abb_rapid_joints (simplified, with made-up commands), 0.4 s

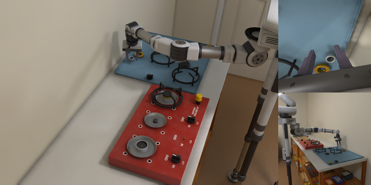R joints -27 91 97 62 79 76 -143, 903 -80 66, 5 -17 -98, 94 33 -1, 46. Torso joints 636. Base. Camera 280 1518 1164, 26 -74 -62, -93 -36 4
MoveAbsJ [-27.1,91.0,97.0,62.0,79.2,76.2,-142.6], v10, fine, tool0;
g_MoveTo 46.2;
Set_torso [636.2];
Set_base [0.0,0.0,0.0];

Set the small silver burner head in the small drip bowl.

MoveAbsJ [-17.3,89.8,96.8,50.6,79.0,75.9,-141.6], v150, fine, tool0;
Set_base [0.1,0.0,0.0];
